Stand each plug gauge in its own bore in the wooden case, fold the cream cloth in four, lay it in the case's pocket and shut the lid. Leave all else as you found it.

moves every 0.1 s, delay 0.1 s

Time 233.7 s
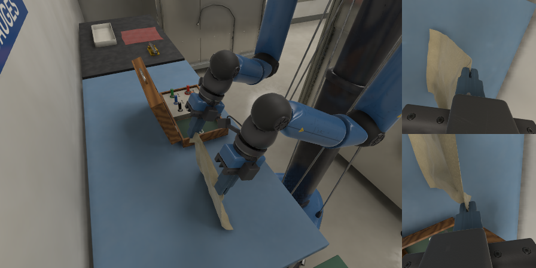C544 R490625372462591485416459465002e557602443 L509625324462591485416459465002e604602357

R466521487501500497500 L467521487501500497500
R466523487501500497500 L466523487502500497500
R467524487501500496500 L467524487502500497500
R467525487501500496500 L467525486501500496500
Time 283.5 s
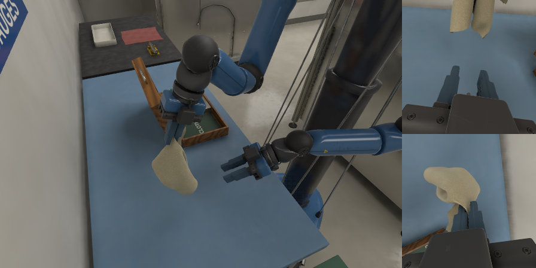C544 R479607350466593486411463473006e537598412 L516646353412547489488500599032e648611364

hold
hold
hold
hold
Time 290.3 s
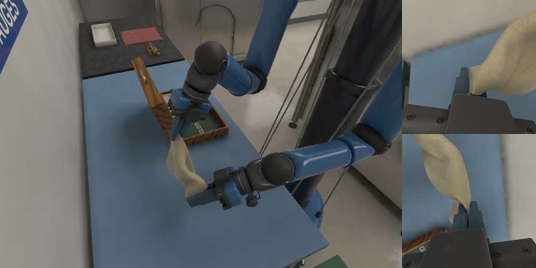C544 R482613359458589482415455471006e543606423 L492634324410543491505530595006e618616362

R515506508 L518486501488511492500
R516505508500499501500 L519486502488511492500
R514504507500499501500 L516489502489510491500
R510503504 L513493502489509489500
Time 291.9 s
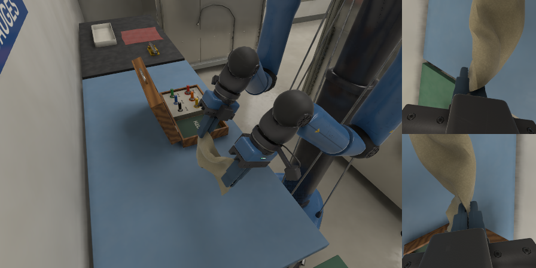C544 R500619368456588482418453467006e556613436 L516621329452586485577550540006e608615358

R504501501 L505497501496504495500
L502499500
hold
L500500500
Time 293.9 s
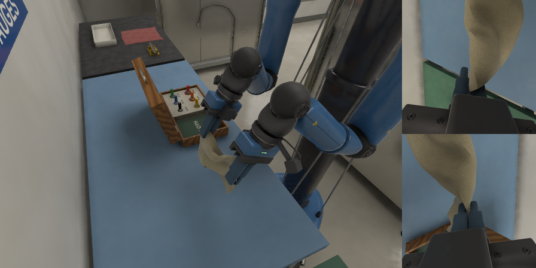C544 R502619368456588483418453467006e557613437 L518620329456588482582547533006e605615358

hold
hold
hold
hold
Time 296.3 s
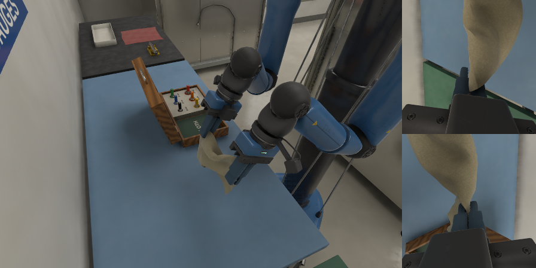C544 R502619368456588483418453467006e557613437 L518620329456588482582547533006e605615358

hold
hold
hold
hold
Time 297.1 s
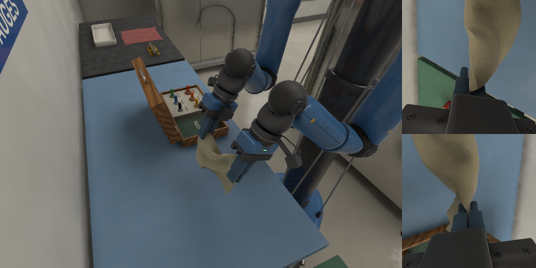C544 R500623370461589478422455456006e558614440 L520623333459589479579546541006e608615359

R493517511501483498500 L510512519501487498500
R492517508501483498500 L510512518501488498500
R490518503502484498500 L510513518502488499500
R488517497501486499500 L509515518502487498500
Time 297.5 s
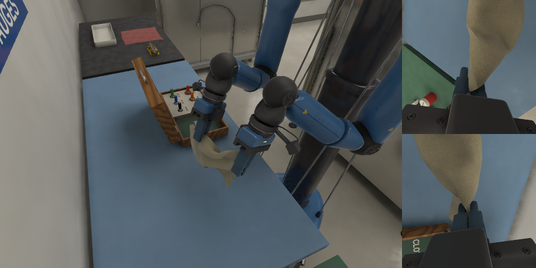C544 R496631375470591471435458436006e559615446 L524628342466590473570544556006e612616362

R488515491500490500500 L506518512503486497500
R487514486500493500500 L500521504505485495500
R484514479501494500500 L491522491507487494500
R481515474501495500500 L484522479509491493500
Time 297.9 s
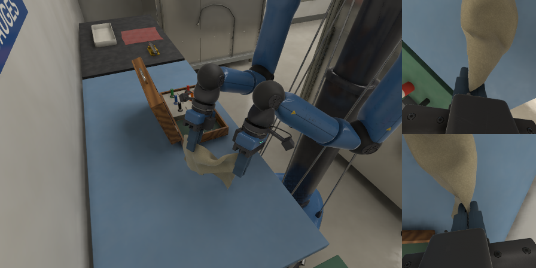C544 R491638370476591468445459427006e556614444 L525637345478593472558536573006e612616362

R480516472501497499500 L481520472511495491500
R480516472501499499500 L480517471513498491500
R481516473502500499500 L480516472514500491500
R482517474502500499500 L481518473514500491500
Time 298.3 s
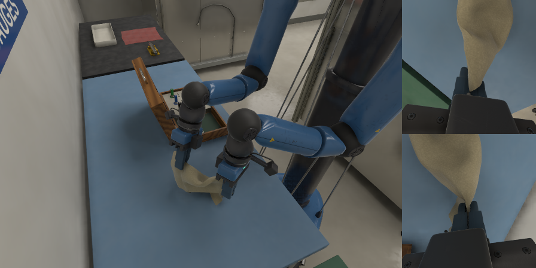C544 R482646357479593469447462424006e548611435 L517646333492599489556514581006e598613358

R482519475502500499500 L482520474513500490500
R483521476 L483521476513501490500
R484521477501500499500 L484521477513500491500
R485521479 L485520478512500492500
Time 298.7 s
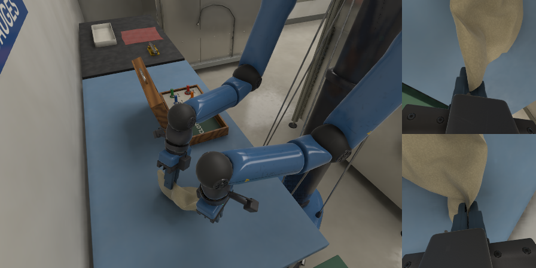C544 R474655346480594471447465423006e539605424 L509655322508599510557487581006e580606347

R487518481 L486518481510500494500
R489516484 L488516484508500495500
R493510489 L493511489505500496500
R497503496
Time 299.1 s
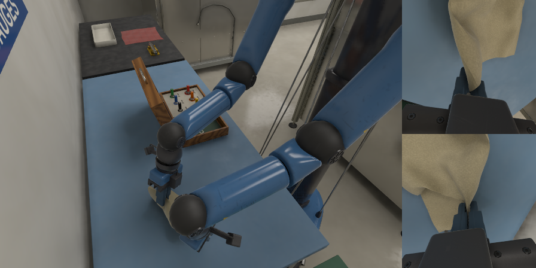C544 R468663338481594472447466423006e532598416 L503663313517595525555470578006e564593335

hold
hold
hold
hold
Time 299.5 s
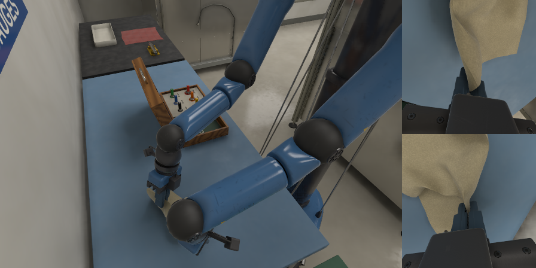C544 R468663337481594472447466423006e531596414 L503663313518595525554469578006e562590333

hold
hold
hold
hold
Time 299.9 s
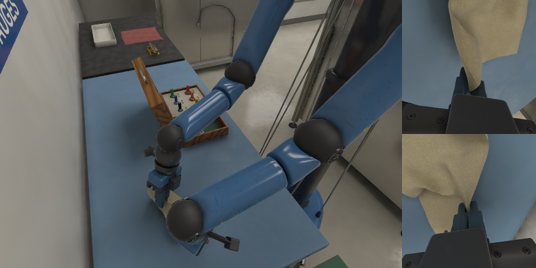C544 R468663337481594472447466423006e531597414 L503664313518595525554469578006e562590333

hold
hold
R500500500
hold
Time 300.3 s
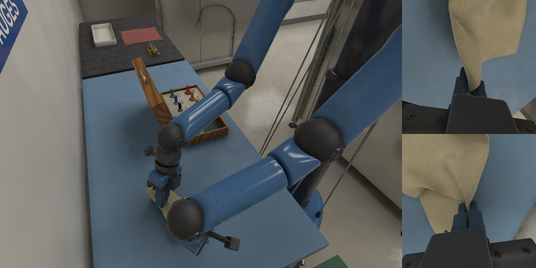C544 R468663337481594472447466423006e531597414 L503663313518595525554469578006e562590333

hold
hold
hold
hold
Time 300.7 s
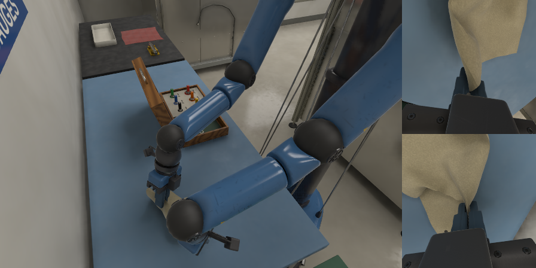C544 R468663337481594472447466423006e531597414 L503663313518595525554469578006e562590333

R501500500500500500538
hold
hold
hold
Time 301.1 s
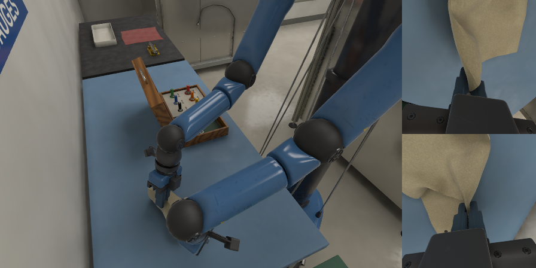C544 R468663337481594472447466423014e531597414 L503663313518595525554469578006e562590333

hold
hold
R501495501
R504480506
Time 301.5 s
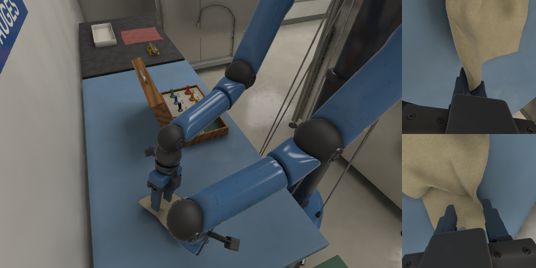C544 R468663337481594472447466423044e531597414 L503663313518595525554469578006e562590333

R508470510501502499500
R515473512501509497500
R520482511500514495500
R521493509501517495500
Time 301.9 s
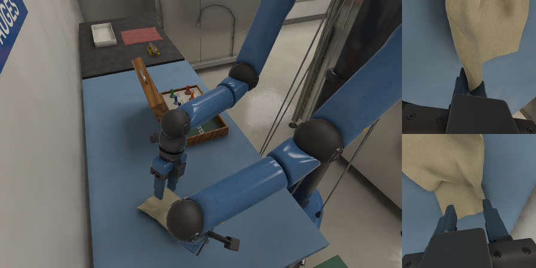C544 R473652342481595474439468428044e535600418 L503663313518595525554469578006e562590333

R519500507501518495500
R519504505500518494500
R519505504500518494500
R518503504500518495500
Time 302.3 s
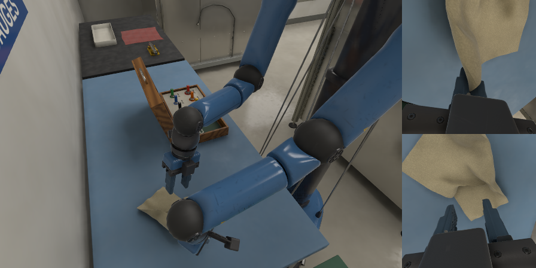C544 R482652345482596479419474447044e540603420 L503663313518595525554469578006e562590333

R519502504499518495500
R520503503499518495500
R519503501499518495500
R519503500500518495500
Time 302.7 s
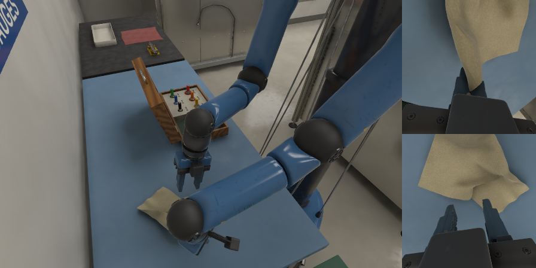C544 R490654346484597483406480473044e543605422 L503663313518595525554469578006e562590333

R519504500500518495500
R519505499500518496500
R519506497500518496500
R519507495501518495500
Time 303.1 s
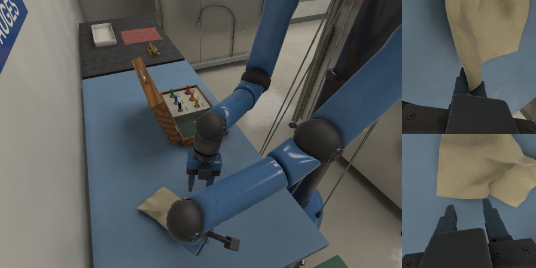C544 R499656346487598487401486500044e547606422 L503663313518595525554469578006e562590333

R519509494501518495500
R518511493501518495500
R515513492502517494500
R511513492502514494500
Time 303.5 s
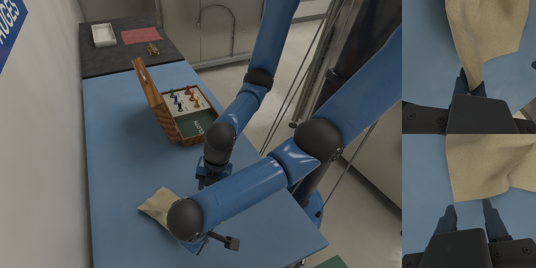C544 R507660343491599492404494528044e548606420 L503663313518595525554469578006e562590333

R507511493501510496500
R504506496500505498500
hold
hold
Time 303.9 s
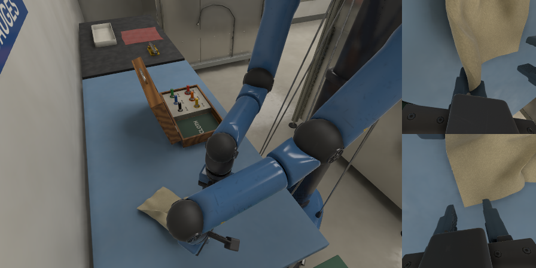C544 R509664340496600494408498540044e547603416 L503663313518595525554469578006e562590333

R500499501500500500500
hold
hold
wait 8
R499507500501497500500
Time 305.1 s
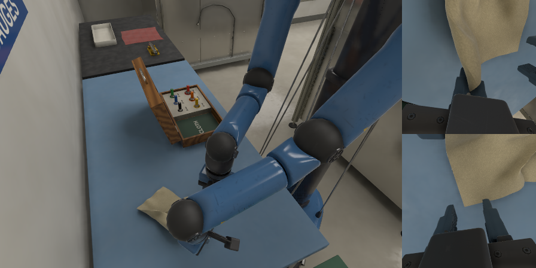C544 R509664341496600494408498540044e547603416 L503663313518595525554469578006e562590333

R499514499501494499500
R499516499501495499500
R499516500501497500500
R500514500
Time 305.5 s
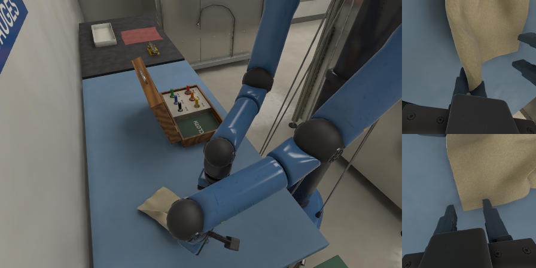C544 R509669340497600496406499534044e546602414 L503663313518595525554469578006e562590333

R500510500
R500505501
hold
R501502501
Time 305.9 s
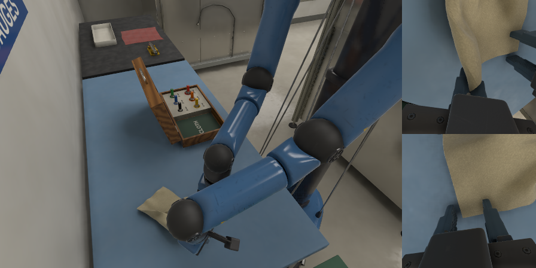C544 R509674340497600496406498533044e546602413 L503663313518595525554469578006e562590333

hold
R501502501500500499492
hold
hold
hold
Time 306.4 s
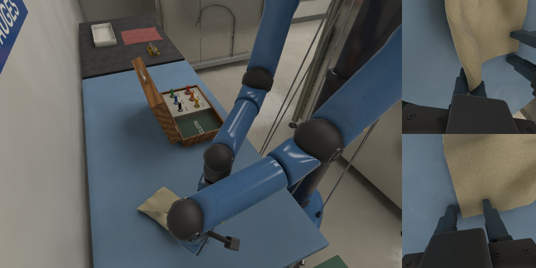C544 R509673340497600496406498533044e546602413 L503663313518595525554469578006e562590333

hold
R501502501500500500492
hold
R501502501500500499492
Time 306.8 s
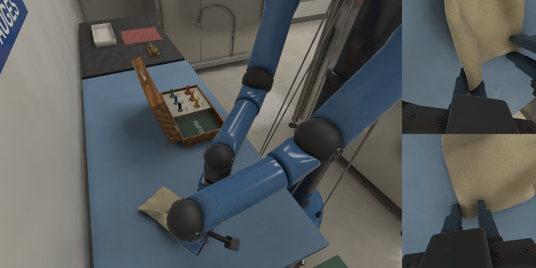C544 R509673340496600496406498533029e546602413 L503663313518595525554469578006e562590333

hold
R501502501500500500492
hold
R501502500500500499495
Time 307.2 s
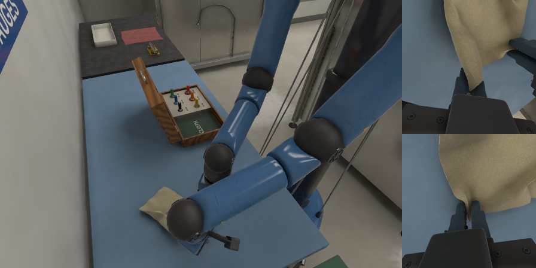C544 R509673340496600496406498533013e546602414 L503663313518595525554469578006e562590333

hold
R501502501500500500497
hold
hold
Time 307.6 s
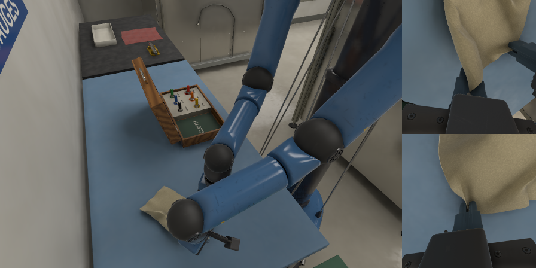C544 R509673340496600496405498533003e546602413 L503663313518595525554469578006e562590333

hold
R500502501500500499497
hold
R500497502
R501489503
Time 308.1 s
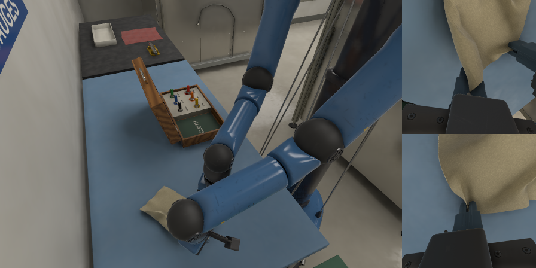C544 R509673340497600496405498532002e546602413 L503663313518595525554469578006e562590333

R501484504
R501483508
R501489508
hold
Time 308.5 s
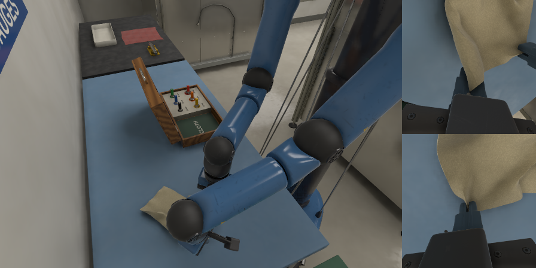C544 R509668342497600496405499532002e547604416 L503663313518595525554469578006e562590333

hold
hold
hold
R500499500
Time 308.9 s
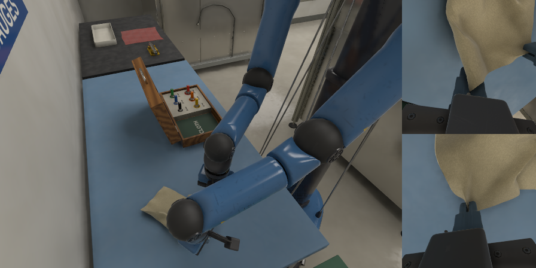C544 R509667343497600496405499533002e547604417 L503663313518595525554469578006e562590333

R499495502500499501500 L499497501500501502500
R493484506500496504500 L495489502499503506500
R487473511501493507500 L492481504499505510500
R483464515502491508500 L490474506498508513500
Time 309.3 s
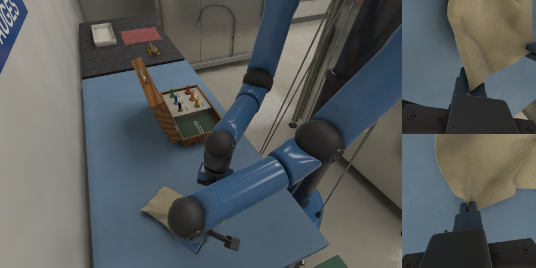C544 R508663344494600496405496530002e547605418 L502661313514596524557472577006e564592335

R480460518503489509500 L489470507497509514500
R477461520503487510500 L488470506496509514500
R474464520502486510500 L488472506494509514500
R473467520502486509500 L488472507493509514500
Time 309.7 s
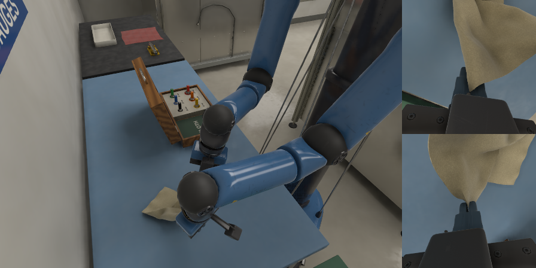C544 R499647352481598496403482513002e548607422 L497649316496598519571489570006e571598339

R473469520502487509500 L488472507492509513500
R473471518502487509500 L488474507490509512500
R473472517501487509500 L490476507489509511500
R474474517500488508500 L490476507488508510500
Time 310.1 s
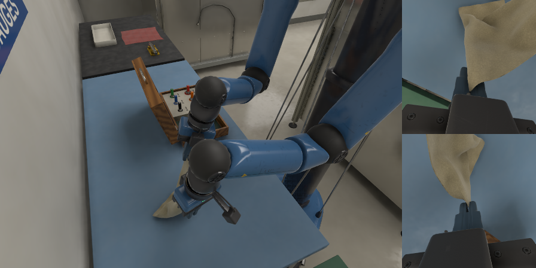C544 R487633360469595493405469492002e546608425 L491637319478597507580513559006e575602344

R474476516500488507500 L490477508487508510500
R475477515500489507500 L491478508486507509500
R477479514500490507500 L492479508487506508500
R480482511500491506500 L493482507489506507500
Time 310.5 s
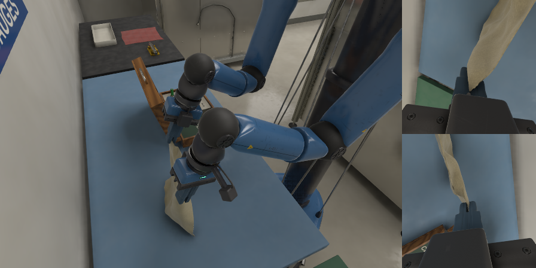C544 R475622367461591486412459476002e543608428 L487626322464593491582536544006e577605349

R485486508500493504500 L495487505491504505500
R493493504 L498494502495502503500
R498498501500499501500
R500500500
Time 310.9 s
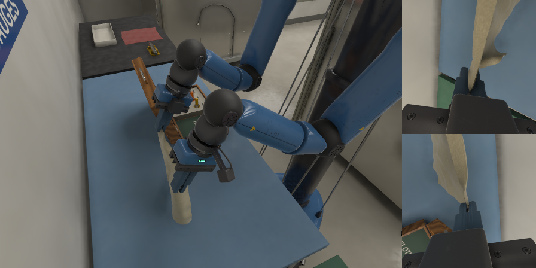C544 R468616371457589482418454467002e541607429 L485621324456588482582547533006e579606352

hold
hold
hold
hold
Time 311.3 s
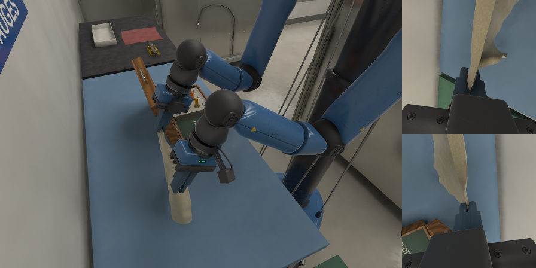C544 R468616371457588482418453467002e541607430 L485621324456588482582547533006e579606352

hold
hold
hold
hold
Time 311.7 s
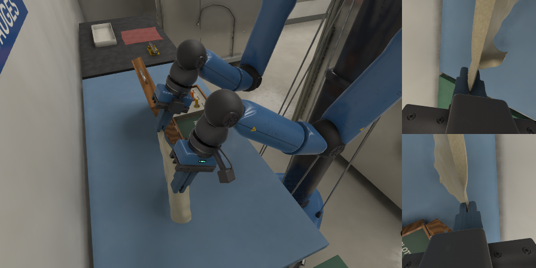C544 R468616371457588482418453467002e541607430 L485621324456588482582547533006e579606352

hold
hold
hold
hold
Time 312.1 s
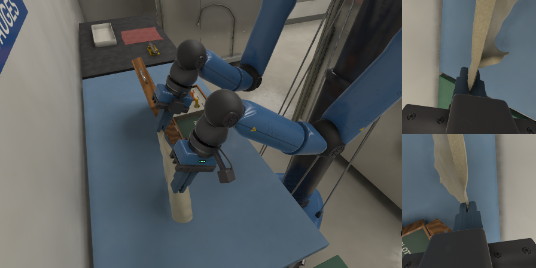C544 R468616371457588482418453467002e541607430 L485621324456588482582547533006e579606352

hold
hold
hold
hold
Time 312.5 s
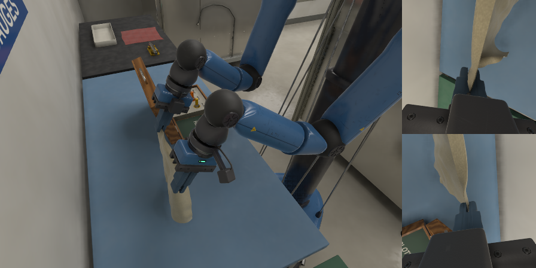C544 R468616371457588482418453467002e541607430 L485621324456588482582547533006e579606352

hold
hold
hold
hold
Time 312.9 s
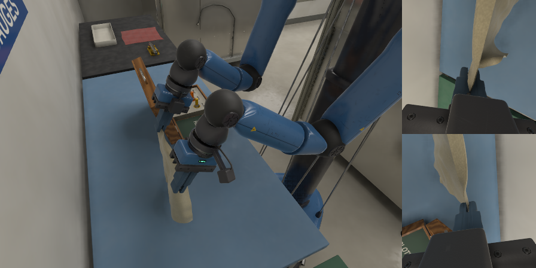C544 R468616371457588482418453467002e541607430 L485621324456588482582547533006e579606352

hold
hold
hold
hold
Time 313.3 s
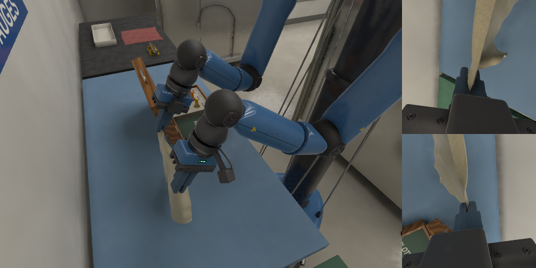C544 R468616371457588482418453467002e541607430 L485621324456588482582547533006e579606352

hold
hold
hold
hold
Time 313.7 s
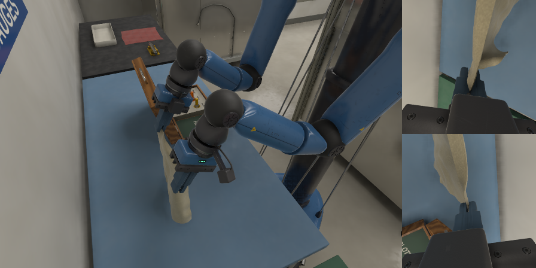C544 R468616371457588482418453467002e541607430 L485621324456588482582547533006e579606352

hold
hold
hold
hold
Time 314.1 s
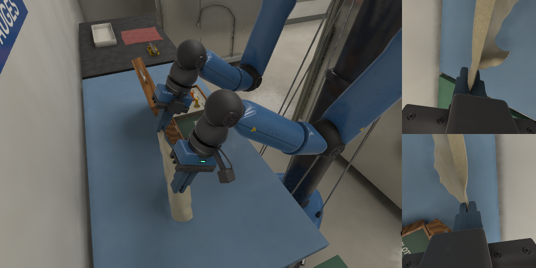C544 R468616371457588482418453467002e541607430 L485621324456588482582547533006e579606352

hold
hold
hold
hold
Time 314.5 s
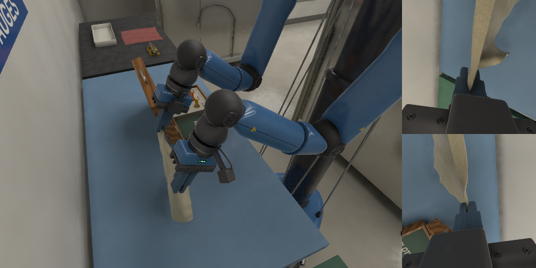C544 R468616371457588482418453467002e541607430 L485621324456588482582547533006e579606352

hold
hold
hold
hold
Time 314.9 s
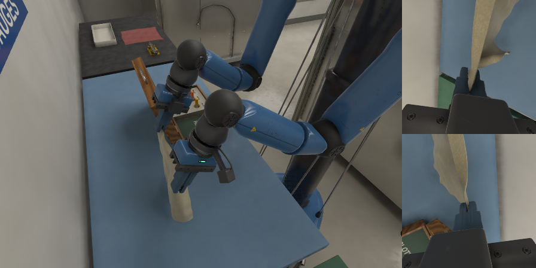C544 R468616371457588482418453467002e541607430 L485621324456588482582547533006e579606352

hold
hold
hold
L500499500500500499500
